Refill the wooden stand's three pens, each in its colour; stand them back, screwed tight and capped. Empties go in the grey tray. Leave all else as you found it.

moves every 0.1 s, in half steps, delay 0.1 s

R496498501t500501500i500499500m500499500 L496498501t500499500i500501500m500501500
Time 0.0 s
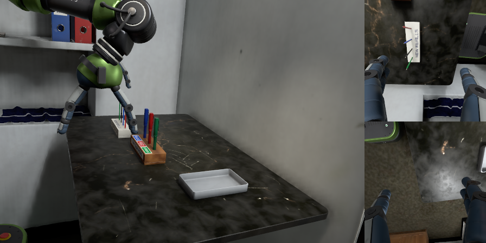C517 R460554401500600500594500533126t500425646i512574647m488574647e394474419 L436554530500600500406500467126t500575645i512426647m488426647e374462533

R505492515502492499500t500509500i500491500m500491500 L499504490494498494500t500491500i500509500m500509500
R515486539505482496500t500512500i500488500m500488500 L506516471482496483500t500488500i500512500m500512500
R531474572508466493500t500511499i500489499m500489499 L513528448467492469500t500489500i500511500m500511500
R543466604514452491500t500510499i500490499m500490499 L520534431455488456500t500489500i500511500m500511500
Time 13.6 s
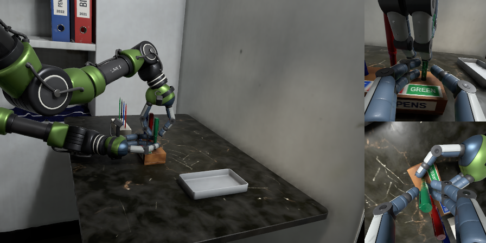C517 R486578471493600495401493489020t500481645i512518646m488518646e429535398 L486588469592500539539499408017t500518646i512484647m488484647e348557447

Lt500495500i500505500m500505500
Lt500495500i500505500m500505500
Lt500495500i500505500m500505500
Lt500499500i500505500m500501500
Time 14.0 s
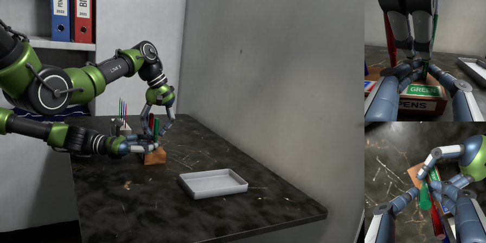C517 R486578471493600495401493489020t500481645i512518646m488518646e429535398 L486588469592500539539499408007t500513646i512489647m488488647e348557447

Lt500497499i500502499m500502499
Lt500497498
L499500498
L497508499
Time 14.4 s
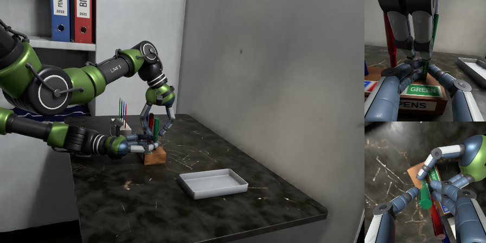C517 R486578471493600495401493489020t500481645i512518646m488518646e429535398 L486588469592500539539499408006t500512646i512489647m488488647e348557447

L497516499
L497518499
hold
hold
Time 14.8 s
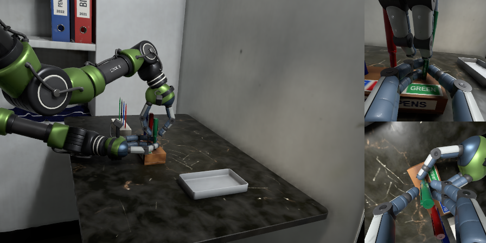C517 R486578471494600495401493489020t500481645i512518646m488518646e429535398 L486588469592499539539500408006t500512645i512489647m488488647e349557447

hold
L498512501498500501500
hold
hold
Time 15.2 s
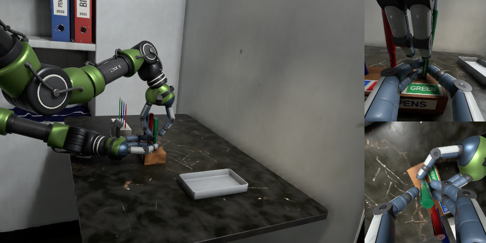C517 R486578471494600495401493489020t500481645i512518646m488518646e429535398 L486589469592500539539501408006t500512645i512489647m488488647e349557447

hold
hold
hold
R500500500
R503500501
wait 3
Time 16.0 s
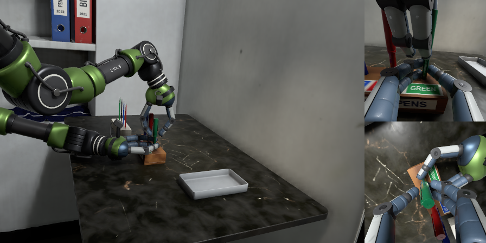C517 R487578471494600495401493489020t500481645i512518646m488518646e429535398 L486589469592500539539501408006t500512645i512489647m488488647e349557447

hold
L497502499
L497494499t500499499i500501499
L497492499t500499500i500501500m500501500
Lt500501500i500499500m500499500
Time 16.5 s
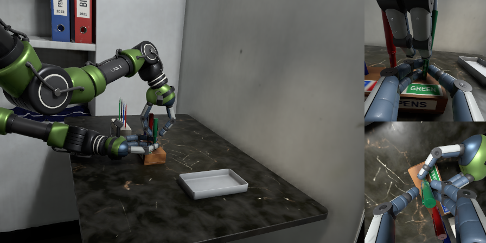C517 R487578471493600495401493489020t500481645i512518646m488518646e430535398 L486588469592501539539501408006t500512645i512489647m488488647e349557447

Lt500502500i500498500m500497500
Lt500504500i500496500m500496500
Lt500503500
hold
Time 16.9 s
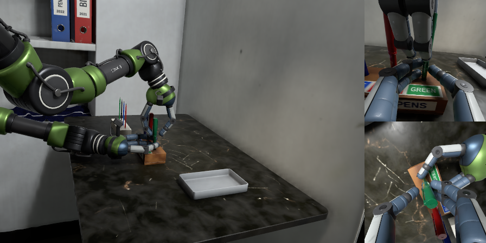C517 R487578471493600495401493489020t500481645i512518646m488518646e429535398 L486588469592500539539500408013t500515645i512486647m488485647e348557447

hold
hold
L497500499m500500499
L496500499
hold
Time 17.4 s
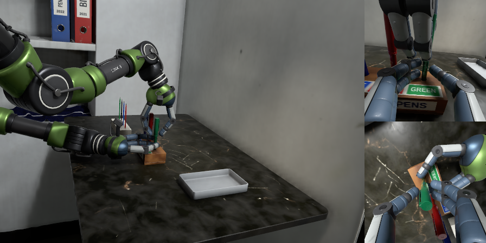C517 R487578471493600495401493489020t500481645i512518646m488518646e429535398 L486588469592500539539500408014t500516645i512485647m488485647e348557447

hold
L497498499
Lt500495500i500506499m500504500
hold
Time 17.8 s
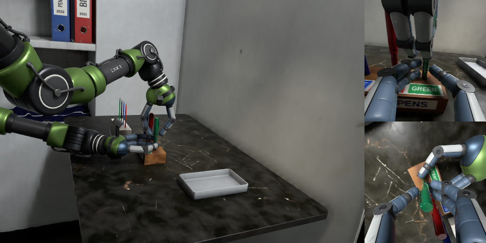C517 R487578471493600495401493489020t500481645i512518646m488518646e429535398 L485588469592500539539500408012t500515645i512486647m488485646e348557447

Lt500495500i500506500m500504500
Lt500501500i500499500m500504500
Lt500501500m500505500
Lt500496499i500503499m500501500
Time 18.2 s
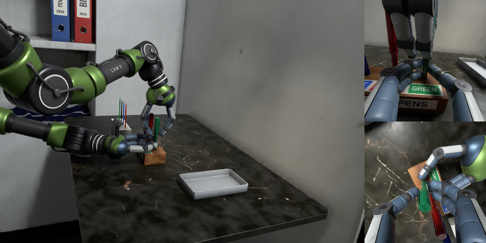C517 R487578471493600495401493489020t500481645i512518646m488518646e429535398 L485588469592500539539500408008t500514646i512488647m488489647e348557447

L499504498
L499512498
L499516498t500497499m500501499
L499516498
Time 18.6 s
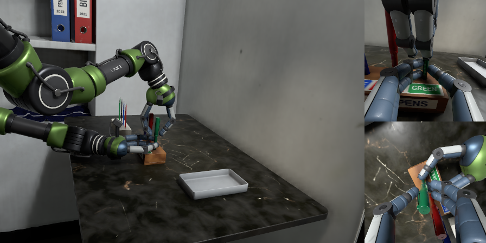C517 R487578471493600495401493489020t500481645i512518646m488518646e429535398 L485588469592500539539500408007t500512646i512488647m488488647e348557447

hold
hold
L498512501
hold
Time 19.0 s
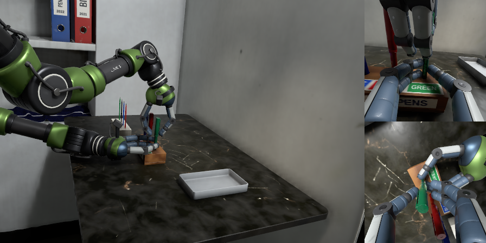C517 R487578471494600495401493489020t500481645i512518646m488518646e430535398 L485589469592500539539501408007t500512646i512488647m488488647e349557447

hold
R502498499499500503500
R504498501498502507500
R506498500
hold
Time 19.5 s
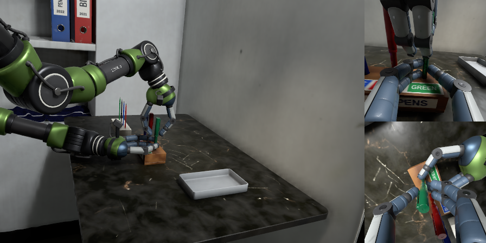C517 R487578471493600495401492489020t500481645i512518646m488518646e430534399 L485589469592500539539501408007t500512646i512488647m488488647e349557447

R502500499499500503500
hold
hold
Rt500504500i500496500m500496500
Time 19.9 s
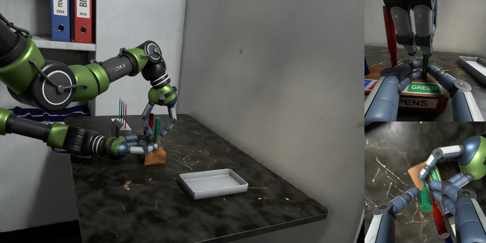C517 R487578471490599494401490490020t500481645i512518646m488518646e431533400 L485589469592500539539501408007t500512646i512488647m488488647e349557447

Ri500495500m500495500
Rt500505500i500495500m500495500
Rt500505500i500495500m500495500
Rt500504500i500495500m500495500
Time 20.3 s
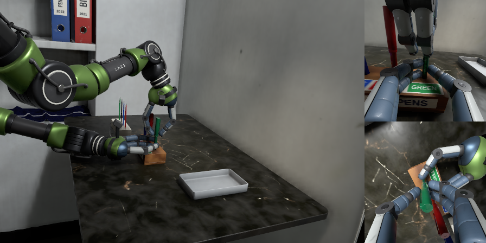C517 R487578471490599494401490490011t500485645i512513647m488513647e431533400 L485589469592500539539501408007t500512646i512488647m488488647e349557447

Rt500505500i500495500m500495500
Rt500499500i500500499m500495500
Ri500500499m500495500
Rt500503499i500497499m500499500
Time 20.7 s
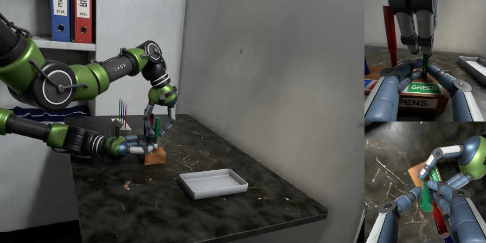C517 R487578471490599494401490490006t500487646i512512647m488508647e431533400 L485589469592500539539501408007t500512646i512488647m488488647e349557447

Rt500507498i500494499m500499499
hold
Ri500494498m500499499
Rt500504499
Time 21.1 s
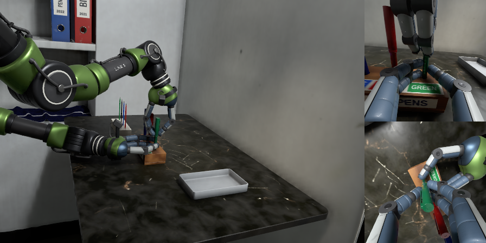C517 R487578471490599494401490490003t500488646i512512647m488506646e431533400 L485589469592500539539501408007t500512646i512488647m488488647e349557447

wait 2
Rt500510496i500489496m500496498 Lt500492496i500508497m500506498
Rt500518490i500483492m500489494 Lt500483492i500514494m500513495
Rt500524486i500477489m500485492 Lt500476486i500521490m500519491
R500498500i500476488 Lt500476486i500522489m500520490
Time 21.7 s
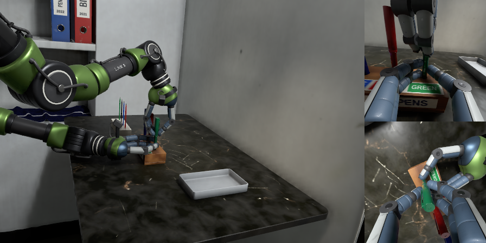C517 R487578471490599494401489490000t500491644i512512647m488500642e431533400 L485589469592500539539501408004t500510645i512489647m488489646e349557447

R500490500t500520489 Lt500477487
R500482500
R500474500i500475487 Lt500478488
R502472499 Lt500477487i500521490m500519491
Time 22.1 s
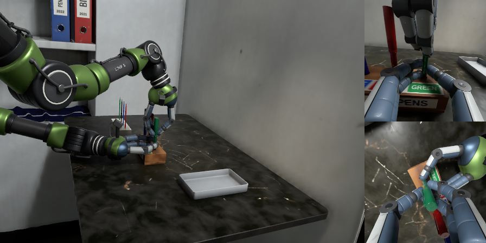C517 R487578471490599494401489490000t500492643i512512647m488498642e431533400 L486589469592500539539501408003t500509644i512489647m488489646e349557447

R499480498
hold
hold
hold
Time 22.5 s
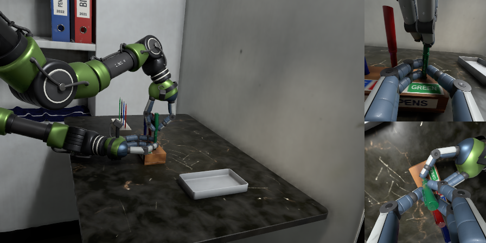C517 R487574471490599494401490490000t500492643i512512647m488498642e432533400 L485589469592500539539501408003t500509644i512489647m488489646e349557447

hold
R502476499t500514494i500480490m500496498
R502452499t500508497i500484493m500500501
R508428498t500505498i500486494m500502501
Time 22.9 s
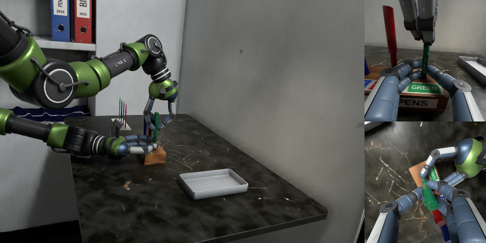C517 R487572471490599494401490490000t500492644i512512647m488498642e432532400 L485589469592500539539501408003t500509644i512489647m488489646e349557447

R514422491499500498500t500504499i500488495m500503501
R540442468496500495500t500501500i500491496m500505502
R570468442493500490500t500500501i500494498m500507503
R594494418489502485500
